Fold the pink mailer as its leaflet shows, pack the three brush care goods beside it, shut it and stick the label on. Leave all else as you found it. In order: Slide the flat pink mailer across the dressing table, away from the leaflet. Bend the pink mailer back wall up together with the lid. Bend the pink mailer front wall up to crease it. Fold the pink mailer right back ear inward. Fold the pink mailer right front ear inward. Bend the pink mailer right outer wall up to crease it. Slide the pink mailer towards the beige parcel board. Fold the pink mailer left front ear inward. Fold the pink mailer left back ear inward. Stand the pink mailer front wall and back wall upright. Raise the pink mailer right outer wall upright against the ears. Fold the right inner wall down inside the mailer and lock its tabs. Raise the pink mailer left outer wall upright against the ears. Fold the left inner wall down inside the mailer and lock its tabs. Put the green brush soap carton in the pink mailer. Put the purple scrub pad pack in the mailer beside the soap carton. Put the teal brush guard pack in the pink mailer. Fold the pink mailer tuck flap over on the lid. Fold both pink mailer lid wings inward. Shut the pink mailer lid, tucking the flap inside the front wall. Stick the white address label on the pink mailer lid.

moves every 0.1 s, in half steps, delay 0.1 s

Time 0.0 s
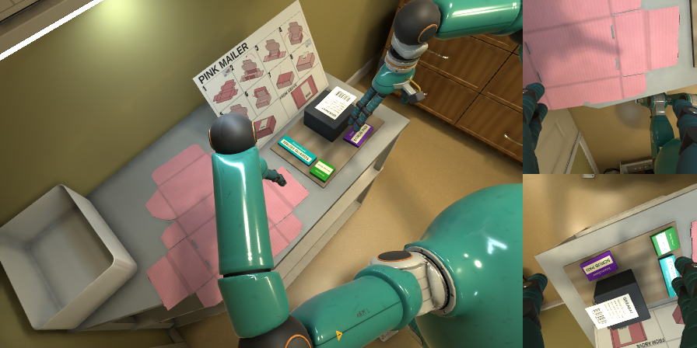C562 R558643363500600501410500457126t500425646i512574647m488574647e628604382 L480647312500600499590500543126t500575645i512426647m488426647e492604241

hold
R500496500e495506504 L500496500
R499484498e488514510 L500484500e487502500
R501468498e482512511 L502468499e479498500
R502456499502500499500e481502507 L502456499e482486501
R500446500e482490501 L499446498500500500500e487476504
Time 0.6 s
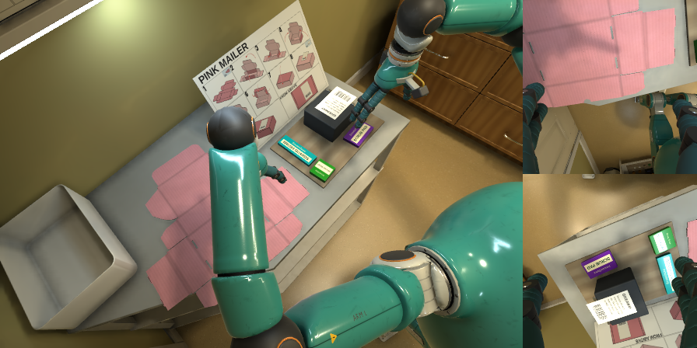C562 R558638363499600501410500457126t500425646i512574647m488574647e626606383 L480642312500600500590500543126t500575645i512426647m488426647e489604241

R500448500e485482498 L500448500e490472503
R500454500e489478497 L500454500e494468502
R500460500500500500500e493476496 L500460500500500500500e496466499
R500458500e494472495 L500458500e498464499
R500456500e498466494 L500458500e499460498
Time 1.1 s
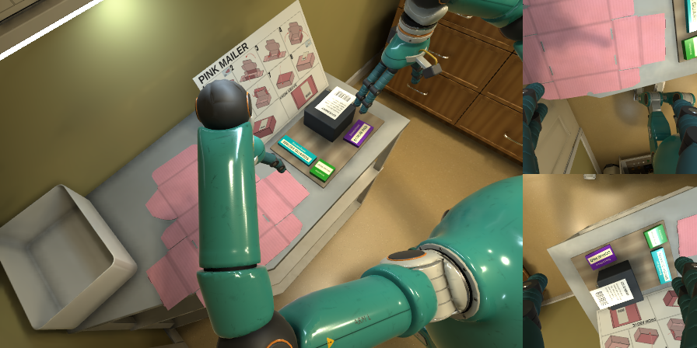C562 R558624363499600501410500457126t500425646i512574647m488574647e622600382 L480627312500600500590500543126t500575645i512426647m488426647e487593242

R500456500e500460492 L500456500e504454499
R500460500e502460491 L500458500e506452498
R500468500e502464493 L498466501e505454496
R499480502e505470496 L499480502e503458495
R499494502 L499494502e500478500
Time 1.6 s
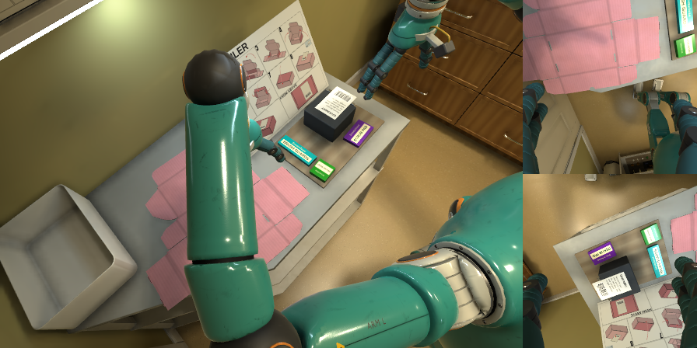C562 R558614363500600502410500457126t500425646i512574647m488574647e622591381 L480618312500600500590500543126t500575645i512426647m488426647e488583242

R499504502498500501500 Le499498502
hold
R500494500500500500500 L500496500500500500500
hold
E488500
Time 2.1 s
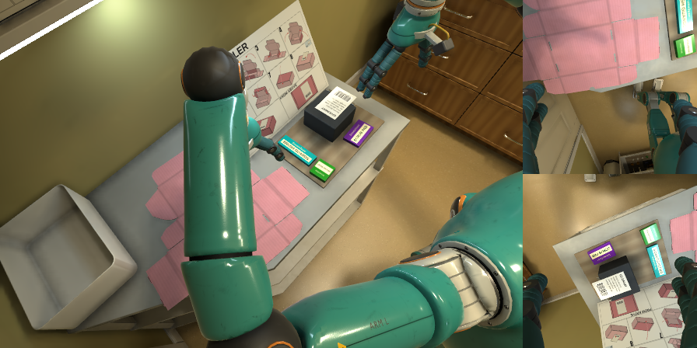C562 R558614364500600501410500457126t500425646i512574647m488574647e623590381 L480618312500600499590500543126t500575645i512426647m488426647e488580242

hold
hold
hold
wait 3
L501500502
L506504504503498497500
